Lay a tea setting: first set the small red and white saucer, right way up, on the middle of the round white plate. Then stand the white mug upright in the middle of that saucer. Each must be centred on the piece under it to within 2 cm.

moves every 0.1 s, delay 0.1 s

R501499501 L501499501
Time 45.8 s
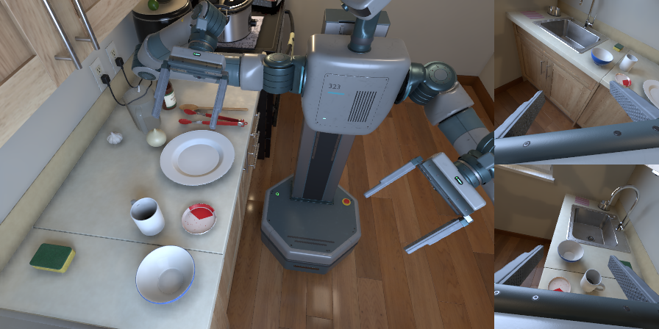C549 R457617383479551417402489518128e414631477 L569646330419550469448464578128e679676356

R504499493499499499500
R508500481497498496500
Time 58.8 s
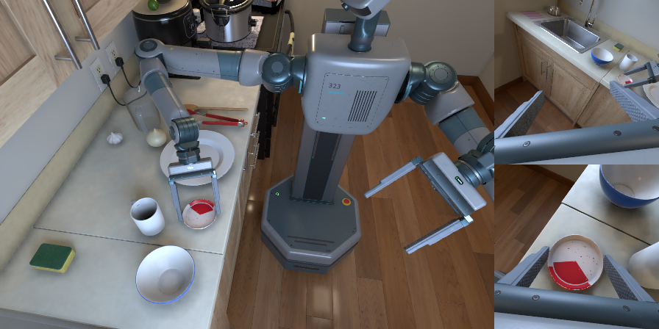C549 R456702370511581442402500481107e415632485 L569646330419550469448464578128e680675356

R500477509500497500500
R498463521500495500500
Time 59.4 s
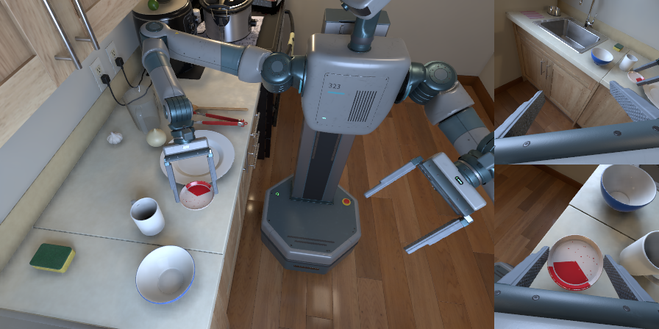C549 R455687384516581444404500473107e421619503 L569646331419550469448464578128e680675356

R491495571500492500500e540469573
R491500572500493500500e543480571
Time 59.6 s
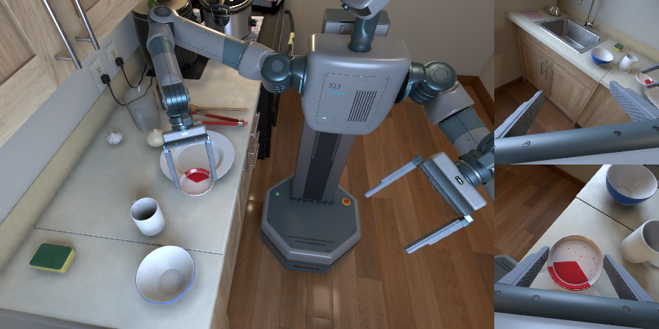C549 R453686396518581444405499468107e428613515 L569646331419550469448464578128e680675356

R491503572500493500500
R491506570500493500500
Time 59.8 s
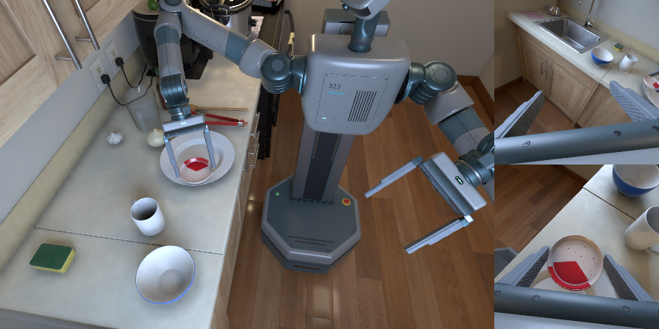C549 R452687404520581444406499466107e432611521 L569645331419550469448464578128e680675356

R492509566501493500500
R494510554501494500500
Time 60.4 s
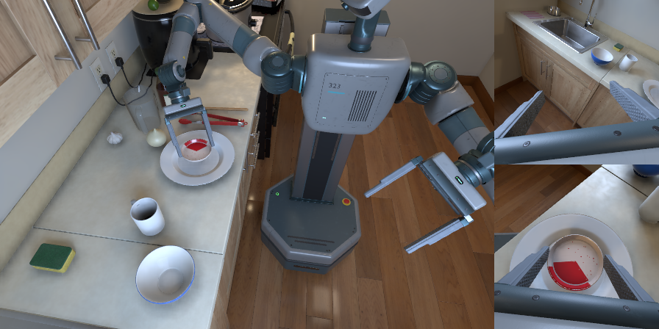C549 R449691429524581447409500458107e450613545 L569646331419550469448464578128e680675356

hold
hold
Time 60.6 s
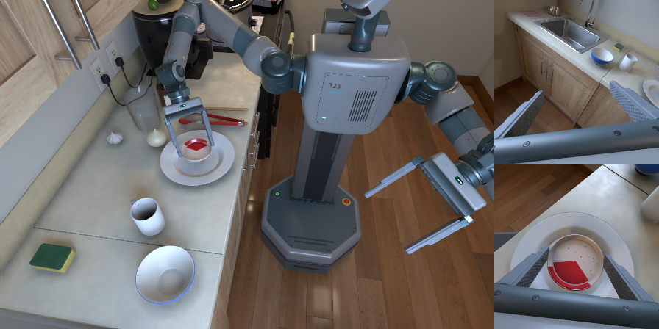C549 R449691429525581447409500458107e450614545 L569646330419550469448464578128e679675356

hold
R502507501
R502516502
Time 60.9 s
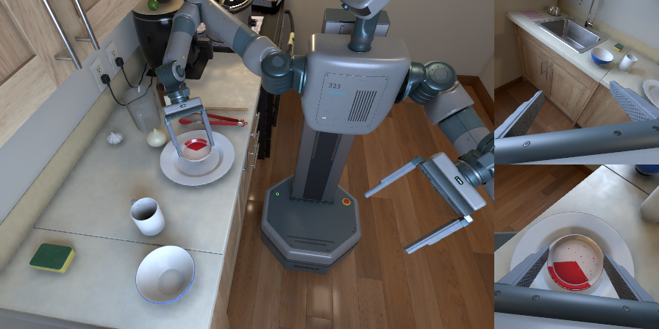C549 R449691429525581447409500458107e450613545 L569646330419550469448464578128e679675356

R502521502
R501520502e495508499
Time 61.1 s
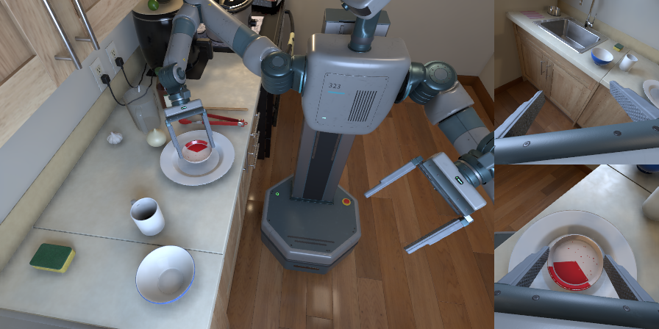C549 R450695429525581447409500458107e449614544 L569646330419550469448464578128e679675356

R501516501e495508499
R501513501e495507497
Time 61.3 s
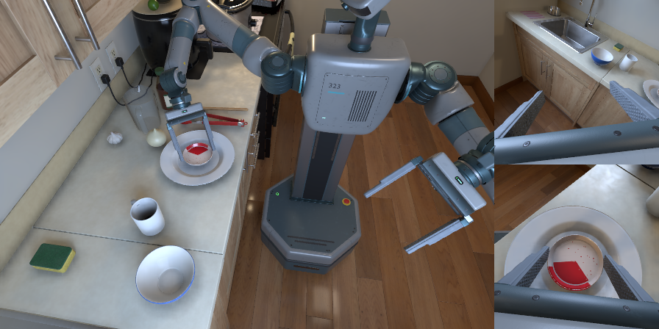C549 R450698429525581447409500458107e449615544 L569646330419550469448464578128e680675356

Re497503499
R501504501499500500521
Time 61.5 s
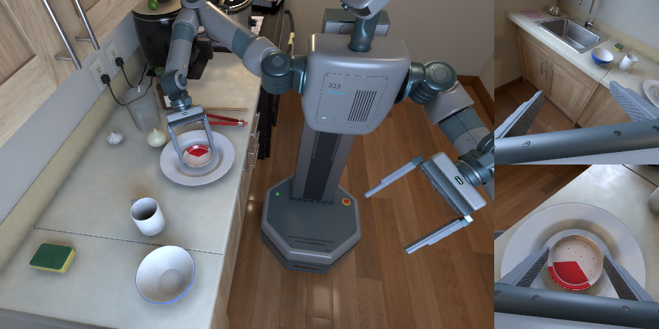C549 R450700429525581447409500458107e448617544 L569645330419550469448464578128e680675356

R501500501
hold
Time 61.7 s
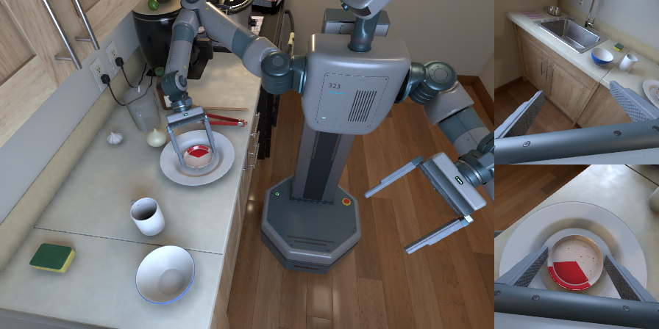C549 R450701429525581446409500458128e448617544 L569646330419550469448464578128e680675356

hold
hold
hold
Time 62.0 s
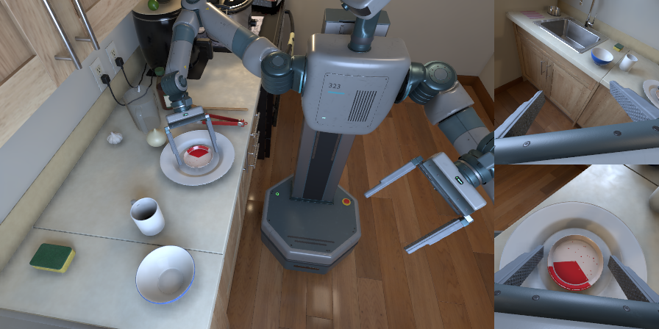C549 R450701429525581446409500458128e448618544 L569646330419550469448464578128e680675356

R501489502
R500478502500501500500
R497461501500502500500
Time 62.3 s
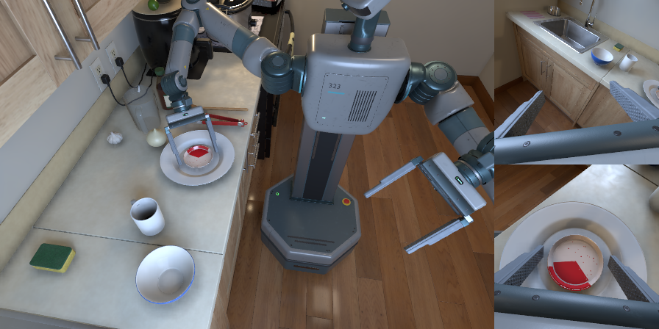C549 R450699429525581446409500458128e449617545 L569646330419550469448464578128e679675356

R495449496500504500500
R490443486500504500500
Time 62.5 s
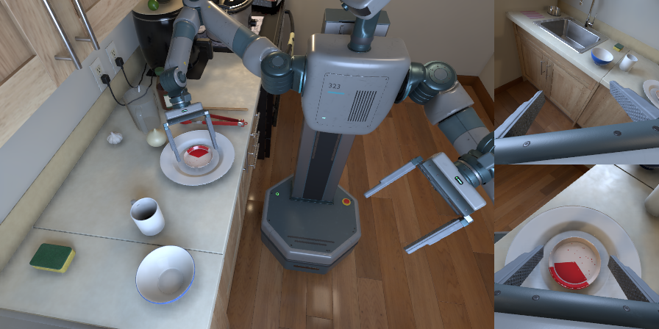C549 R449693429524581446409500459128e451614546 L569646330419550469448464578128e679675356

R486443475499505500500
R481450463499505500500
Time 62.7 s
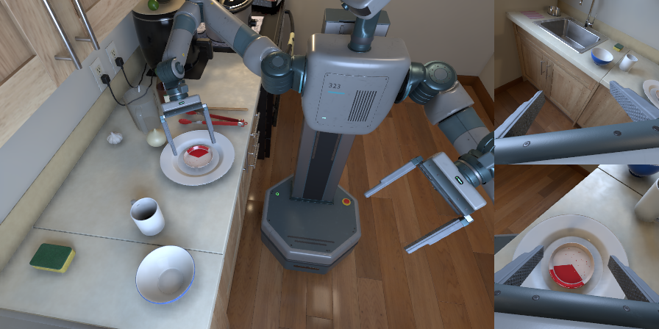C549 R448686428523581446408500461128e451613545 L569645331419550469448464578128e680675356

R477458454499505500500
R474469446499505500500
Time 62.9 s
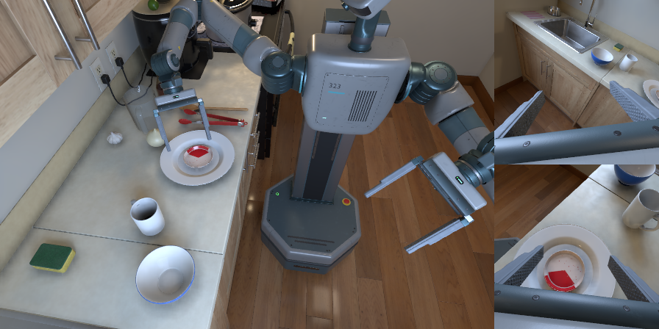C549 R444675421521581445407500464128e446609539 L569646330419550469448464578128e679675356

R472479442499505499500
R471490439499505500500
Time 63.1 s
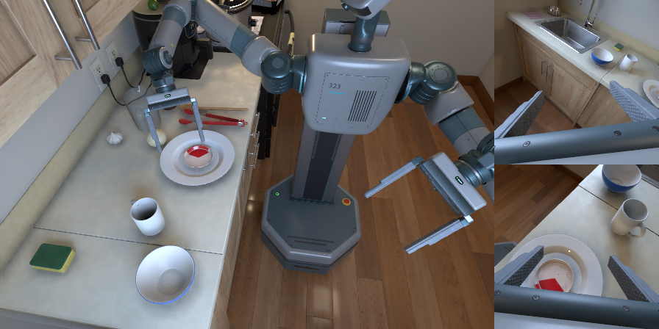C549 R439670412519581444406500467128e440607531 L569646330419550469448464577128e679675356

R470497439498505500500
R470504439498505500500
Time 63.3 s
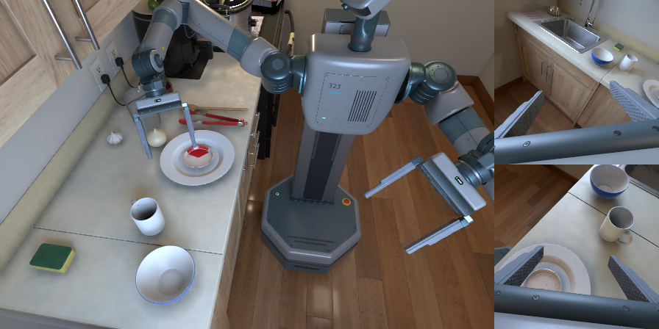C549 R433669402518581444405500469128e433608522 L569646330419550469448464578128e679675356

R471509440498505500500e466522443
R472513443499505500500
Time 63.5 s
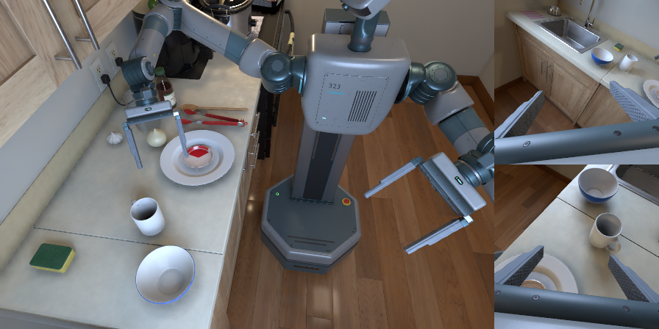C549 R428670392517580443404501472128e427611513 L569646330419550469448464578128e680675356

R474514447499505501500
R479513457499504501500
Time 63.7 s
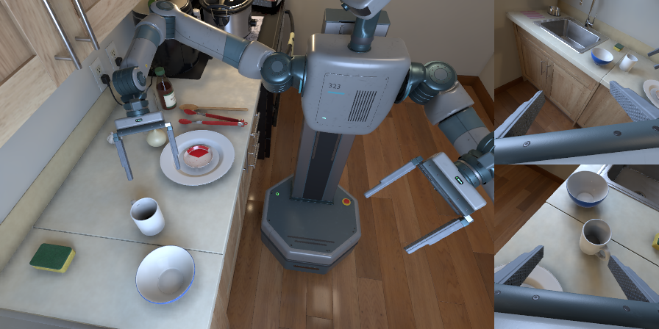C549 R423672383516580442403501474128e422615504 L569646330419550469448464577128e680675356

R485510469499503501500
R492506483
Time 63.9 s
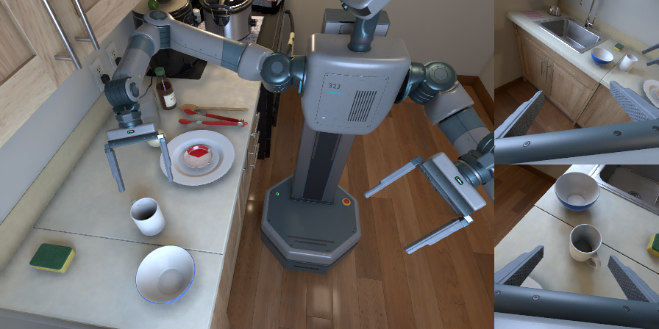C549 R419675375515580442403501476128e419619498 L569646330419550469448464577128e680675356

hold
hold
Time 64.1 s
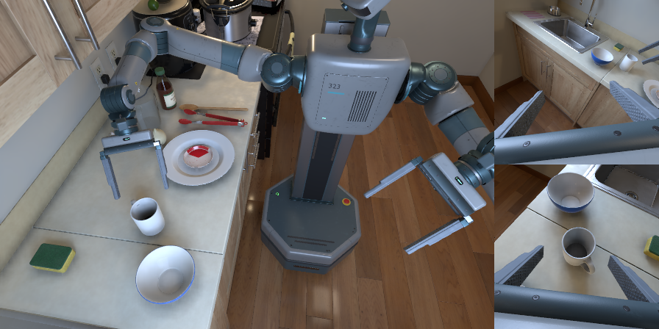C549 R418676372514580442403500477128e419620497 L569646330419550469448464578128e680675356

hold
hold
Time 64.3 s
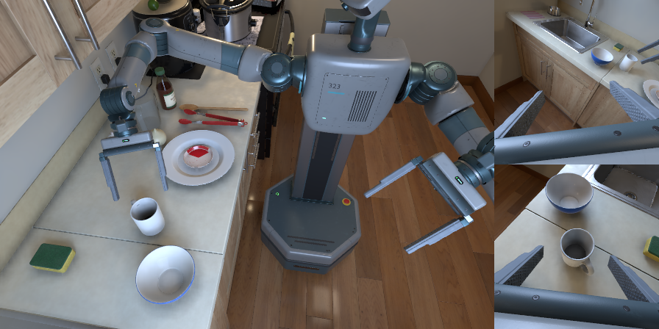C549 R418676372514580441403500477128e419620497 L569645331419550469448464578128e680675356

R503507495
R505516489
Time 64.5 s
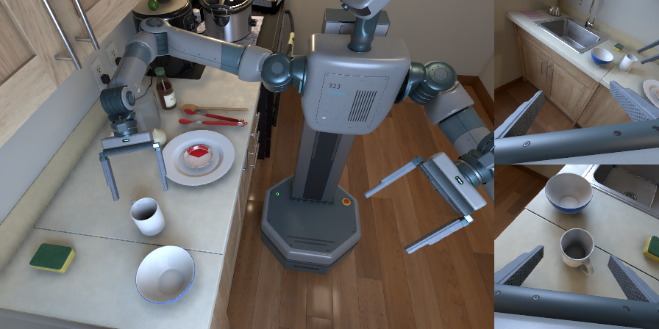C549 R418676372514580441403500477128e419620497 L569646330419550469448464578128e680675356

R507528481
R508535476
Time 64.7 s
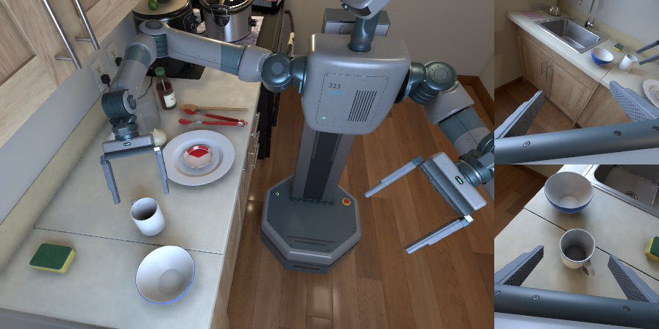C549 R419680369514580441403500477128e417622494 L569646331419550469448464578128e680675356

R508535475
R508531478
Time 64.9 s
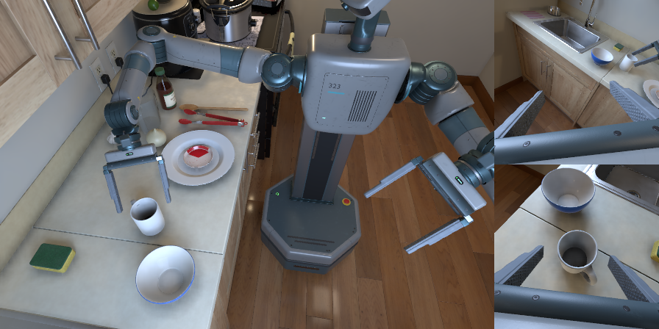C549 R420687365514580441403500477128e416626489 L569646330419550469448464577128e680675356

R507524482
R506520486
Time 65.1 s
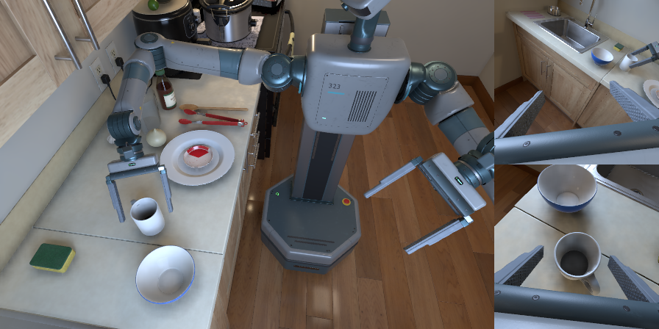C549 R420691361514580441403500477128e415629486 L569646330419550469448464578128e680675356

R504512492
R503506496
